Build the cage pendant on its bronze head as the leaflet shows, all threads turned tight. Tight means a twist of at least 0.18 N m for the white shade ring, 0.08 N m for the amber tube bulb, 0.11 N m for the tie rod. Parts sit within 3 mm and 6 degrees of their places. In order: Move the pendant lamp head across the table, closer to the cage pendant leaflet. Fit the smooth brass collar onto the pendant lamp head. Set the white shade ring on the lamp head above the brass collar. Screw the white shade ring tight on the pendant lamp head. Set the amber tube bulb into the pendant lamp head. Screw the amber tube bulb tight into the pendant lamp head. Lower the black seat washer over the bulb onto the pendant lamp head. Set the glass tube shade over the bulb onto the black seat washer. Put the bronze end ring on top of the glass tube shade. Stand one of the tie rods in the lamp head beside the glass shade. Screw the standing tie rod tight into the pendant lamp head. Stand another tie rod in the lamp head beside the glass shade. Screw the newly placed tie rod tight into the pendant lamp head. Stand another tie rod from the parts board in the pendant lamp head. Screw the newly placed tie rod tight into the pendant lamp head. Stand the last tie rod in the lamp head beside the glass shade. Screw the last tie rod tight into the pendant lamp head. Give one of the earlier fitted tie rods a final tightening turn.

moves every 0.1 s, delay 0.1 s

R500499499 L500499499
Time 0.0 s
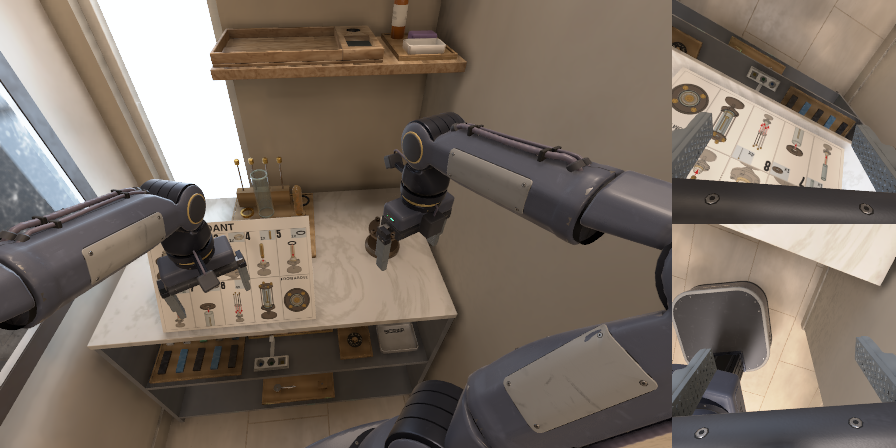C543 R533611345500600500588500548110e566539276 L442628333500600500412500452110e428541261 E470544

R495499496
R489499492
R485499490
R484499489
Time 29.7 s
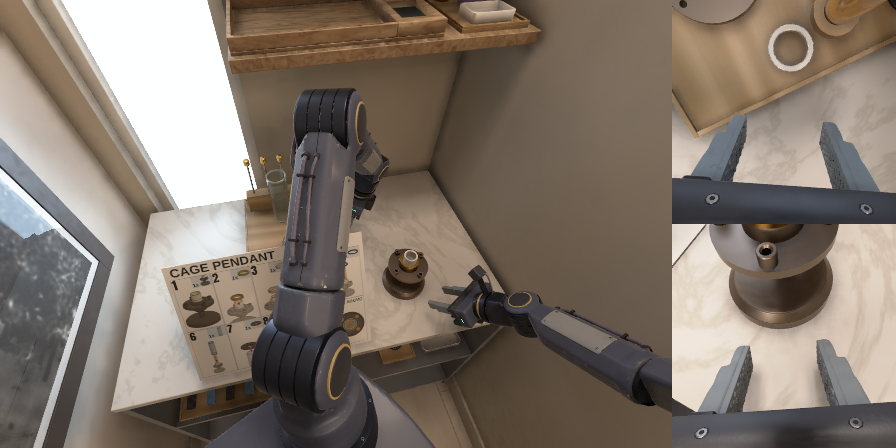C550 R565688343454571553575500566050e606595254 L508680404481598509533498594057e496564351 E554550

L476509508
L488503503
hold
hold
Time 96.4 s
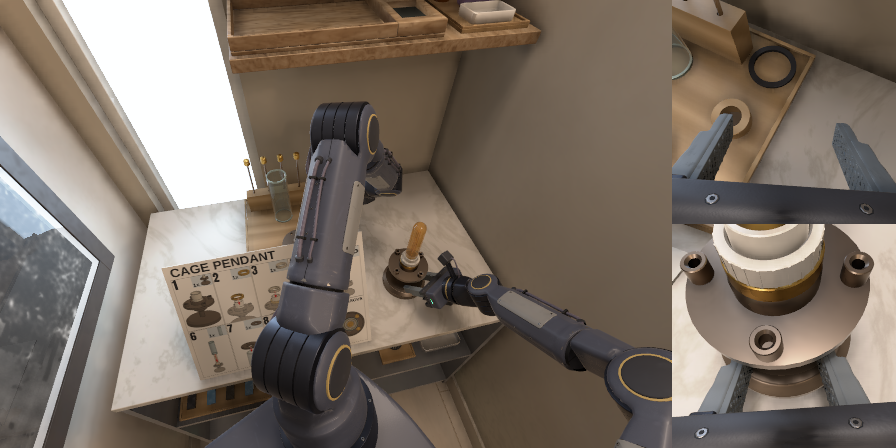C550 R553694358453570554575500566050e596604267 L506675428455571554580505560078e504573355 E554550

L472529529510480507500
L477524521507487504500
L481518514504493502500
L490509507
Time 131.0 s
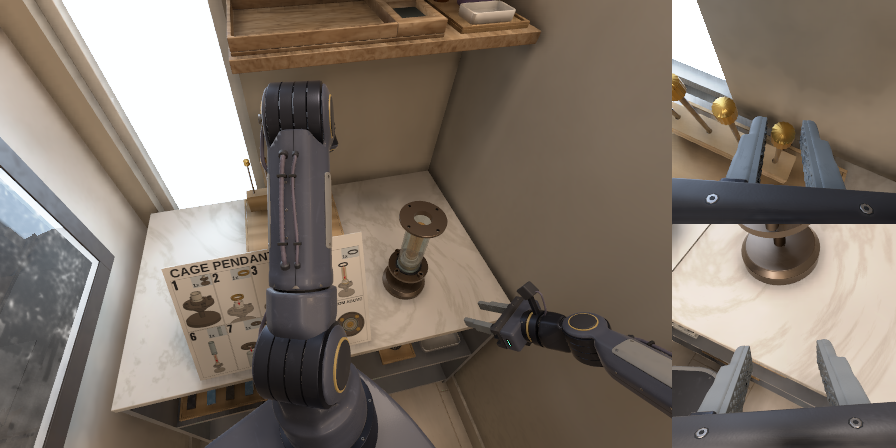C550 R580676327453571553575500566050e615585236 L470650445464570562586500551026e486559348 E554550

hold
L500499499500500500497
hold
L499499499500500500497
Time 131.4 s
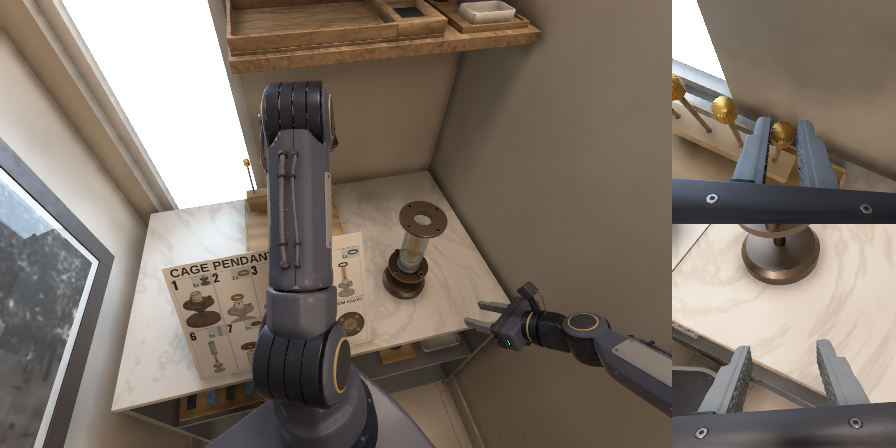C550 R580676327453571553575500566050e615585236 L470650445464570562586500551020e486559348 E554550

hold
L500499498501500500497
hold
L500499499500500500500
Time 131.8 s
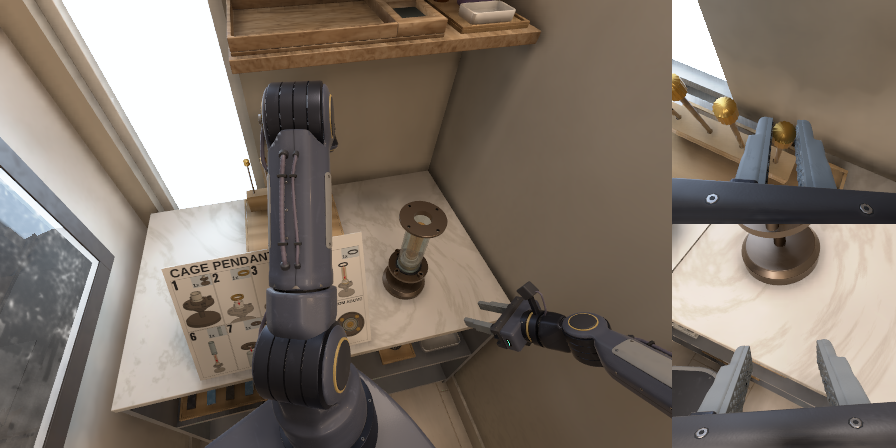C550 R580676327453571553575500566050e615585236 L470650445463569562586500551017e486559348 E554550

R499503500 L500492499
R498510501 L500481499
R492517507 L500470499500500500497
R483520517 L500463498
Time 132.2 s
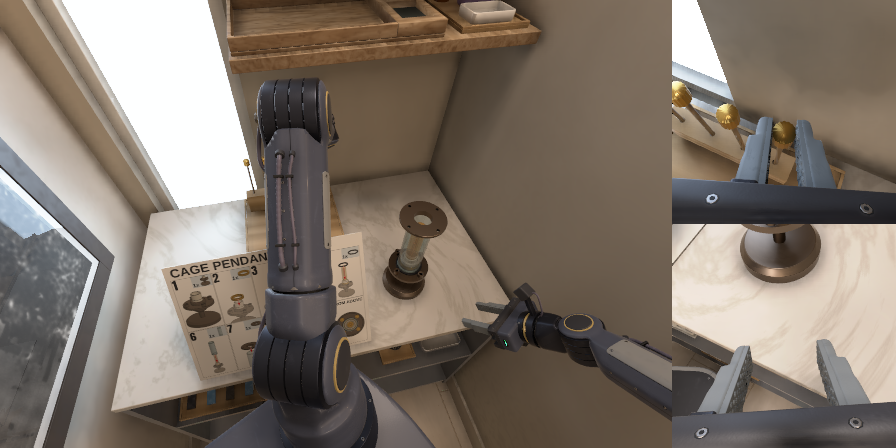C550 R579680328453571553575500566050e615587236 L470645445463570562586500551017e485558347 E554550

R475519525 L502462499
R472513529 L507463501
R475507527 L518468494501499500500
R481503520 L532475477501497500500
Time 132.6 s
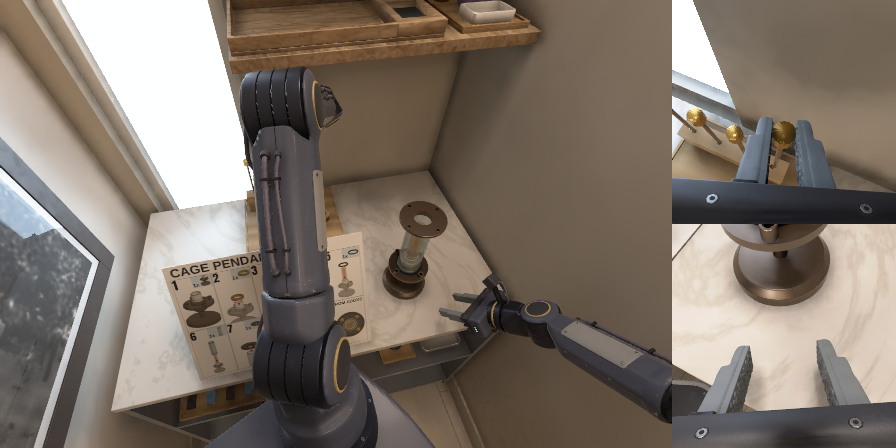C550 R569687339453571553575500567050e611594248 L473629445463570561586500552017e482552341 E554550

R490501510 L536483461500497500500
R496500503 L533488451500497500500
L529492446500496500500
L527493445500496500500
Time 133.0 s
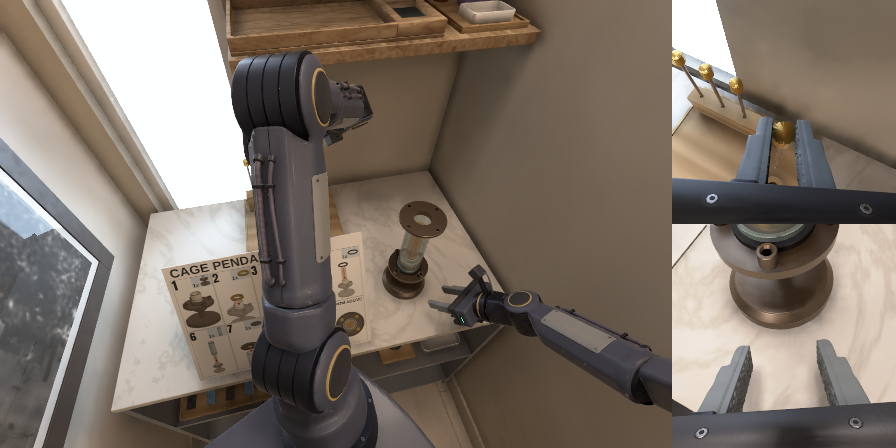C550 R565688344453571553575500566050e606596254 L487623428460569560583500555017e484544331 E554550

L528491446500497500500
L529488449500498500500
L531482452500498500500
L533475456
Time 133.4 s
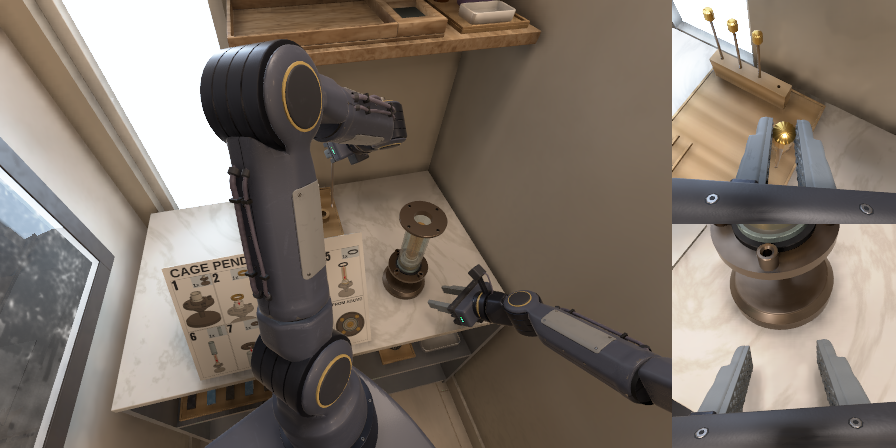C550 R565688344453571553575500566050e606596254 L501617403458569559581500559017e480536318 E554550

L535468461499500500500
L535463467499502500500
L535459474500503500500
L535454481500503500500
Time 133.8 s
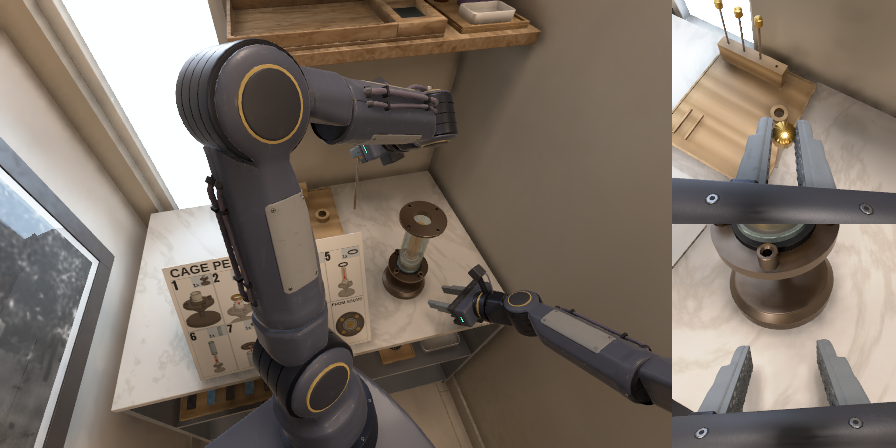C550 R565688344453571553575500566050e606596254 L514604390459570559582500557017e478535314 E554550

L535451485500504500500
L533451488500505500500
L536454487500505500500
L539464482500504500500
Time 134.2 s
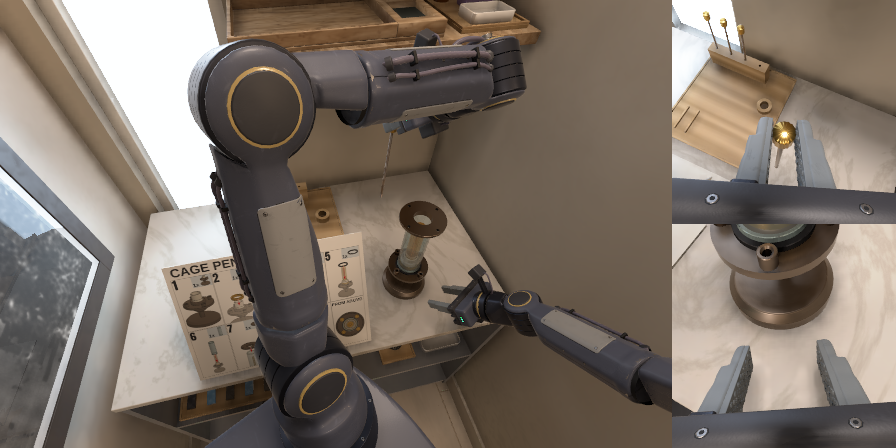C550 R565688344453571553575500566050e606596254 L529584384463570562586500551017e479534313 E554550

L536479479501504500500
L525499480
L514507484
L505505492
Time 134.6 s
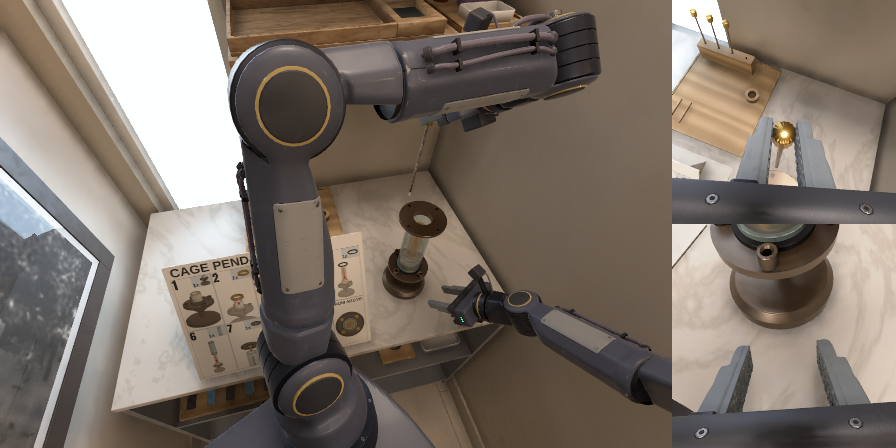C550 R565688344453571553575500566050e606596254 L542578376466569563588500547017e486535315 E554550

hold
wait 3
L500499498
L500500498
hold
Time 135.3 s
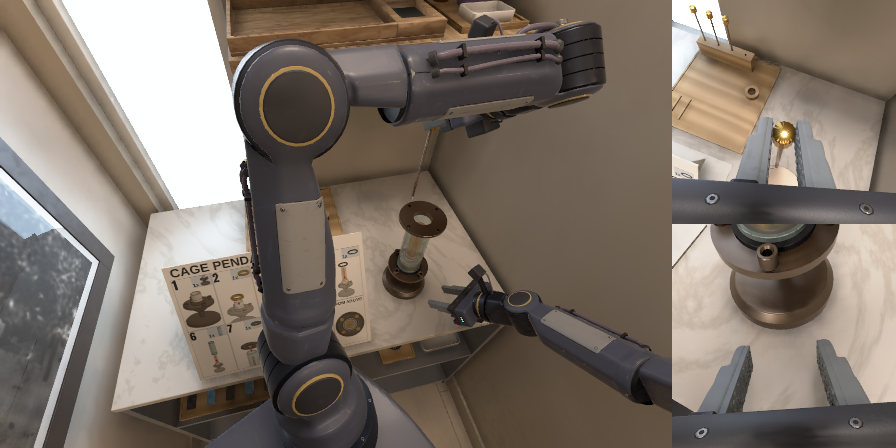C550 R565688344453571553575500566050e606596254 L543579375466569563588500548017e487535315 E554550

hold
hold
R493500506 L497503497499500500500
R486502514 L495508495
R480504520 L496510496499500499500
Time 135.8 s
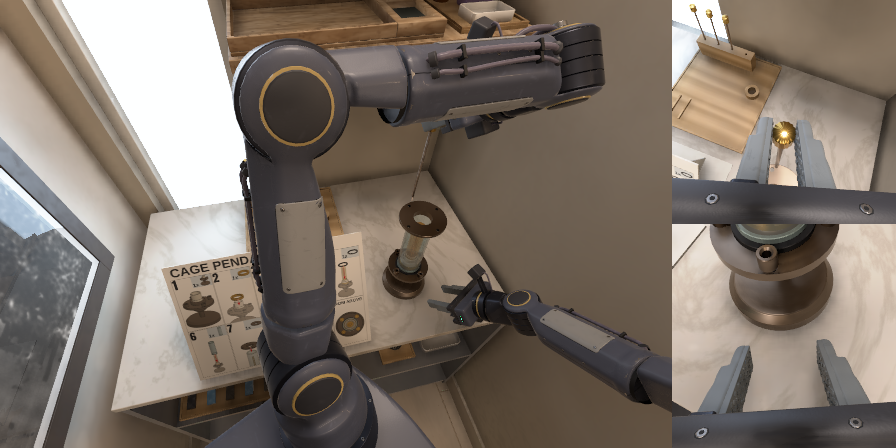C550 R563688346453571553575500566050e604597257 L542580374466570563588500548017e486535315 E554550

R479504521 L498511498
R480504520 L499518498
R484505517 L500525498
R489507511 L500527498
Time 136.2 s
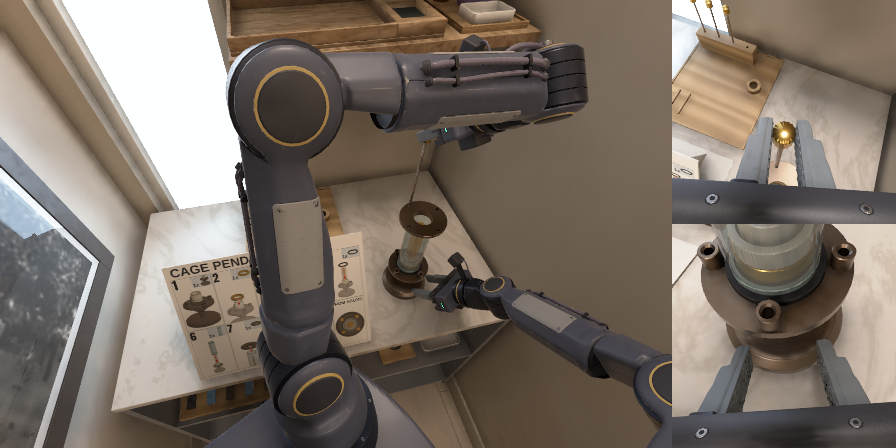C550 R556690355453571553575500566050e598600264 L541586374466571562588500548017e486535315 E554550

R494509505 L500527499e505504508
R498509501 L500528498
R499509499 L500528498
R500507499 L500528498
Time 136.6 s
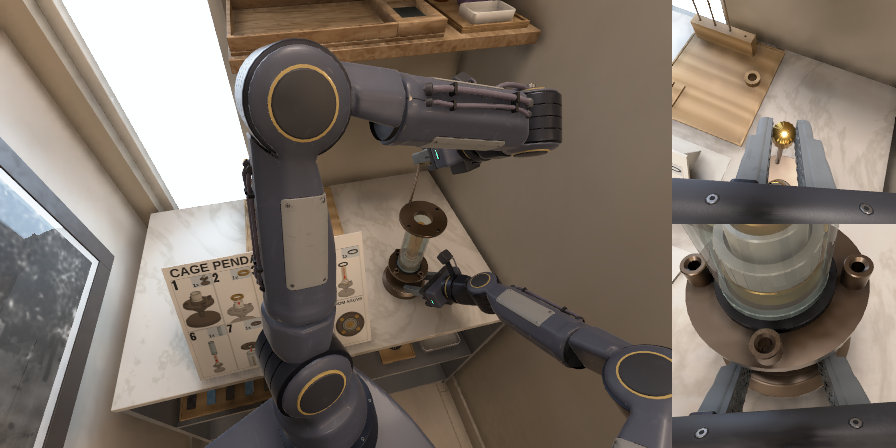C550 R553694358453571553575500566050e595604267 L541599374466571562588500548017e488536317 E554550

L500528499
L500528500
L500528500
L499528499
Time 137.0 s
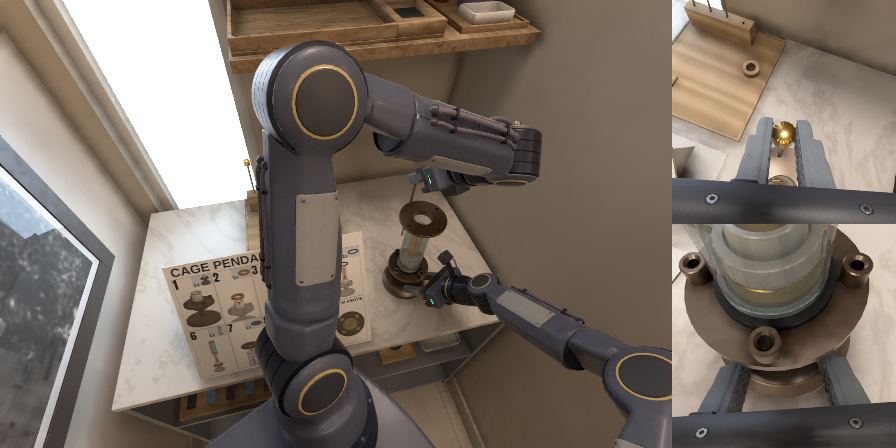C550 R553694359453570553575500566051e595605267 L542612374466571562588500548017e492537320 E554550

L499528499
L500524499
L500518499
L499513499
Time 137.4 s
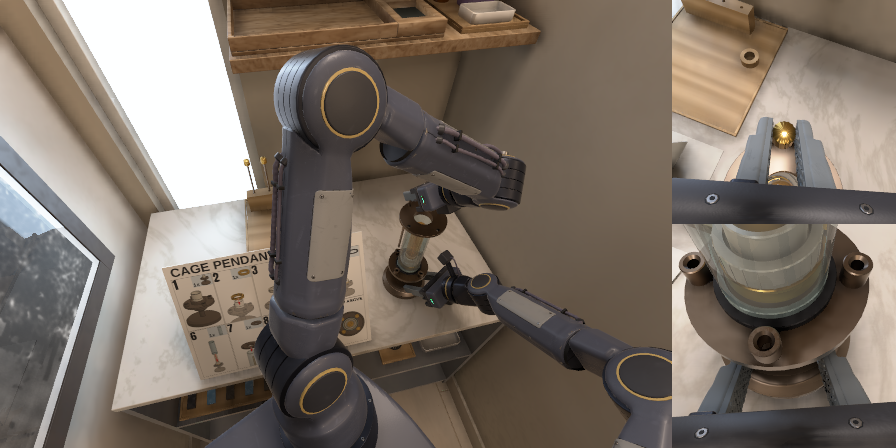C550 R553694359453570553575500566051e595605267 L541624374466571562588500548017e497539323 E554550

L500509499
L500504499
hold
hold
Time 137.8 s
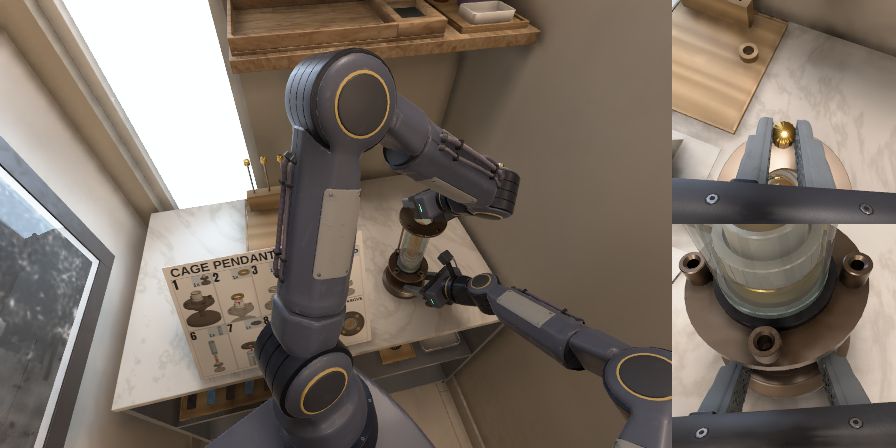C550 R553694359453570553575500566051e595605267 L541628374466570562588500548017e499540325 E554550

L500500499500500500513
hold
hold
hold
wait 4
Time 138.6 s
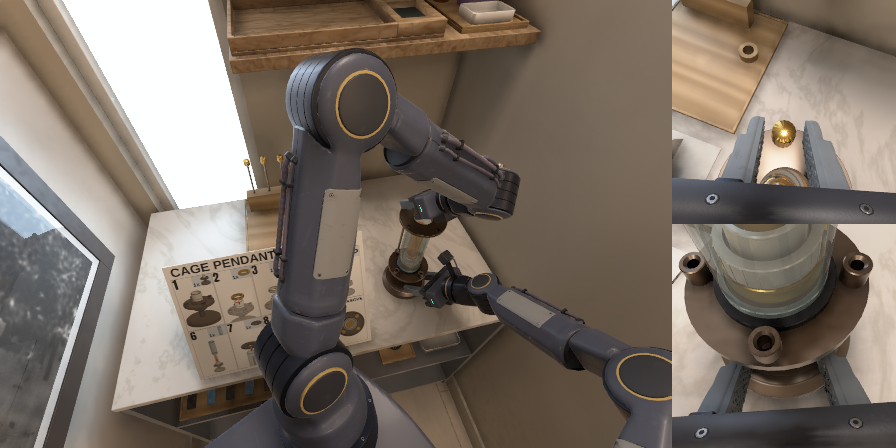C550 R553694359453570553575500566051e595605267 L541628374466571562588500548030e499540325 E554550

L500499500499501497500
L501498500497502493500
L501497500495503489500
L501498499494504488500
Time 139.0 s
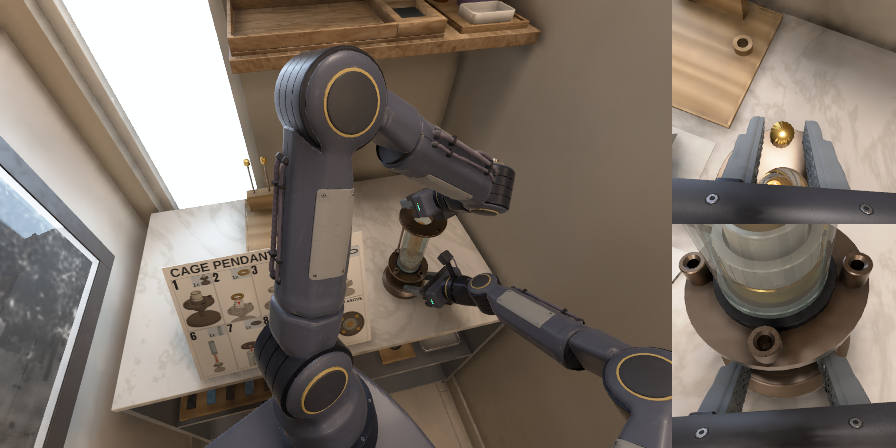C550 R553694359453570553575500566051e595605267 L542628374473575561589495546030e497540324 E554550

L501499499491503487500
L502500499487503484500
L501499499480503483500
L500498498472503485500
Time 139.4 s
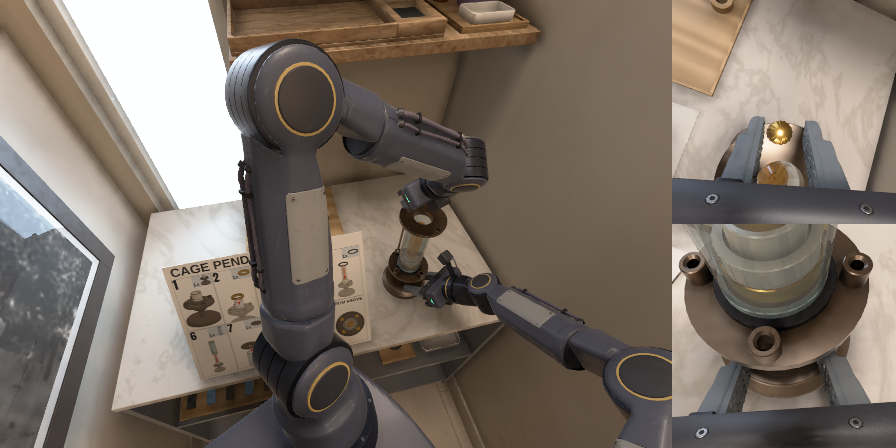C550 R553694359453570553575500566051e595605267 L542628374492588548589484544030e486537321 E554550

L501497498469495487500
L500497497472481493500
L499498496480467497500
L499499497489454499500
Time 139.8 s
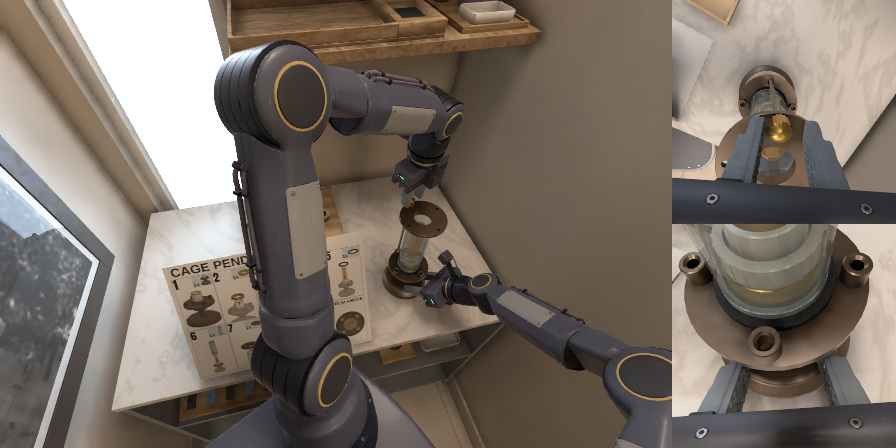C550 R553694359453570553575500566051e595605267 L543627373502600508576493564030e483539323 E554550

L498499498495446500500
L499499499497444500500
L499499499498441500500
L499500499499441500500
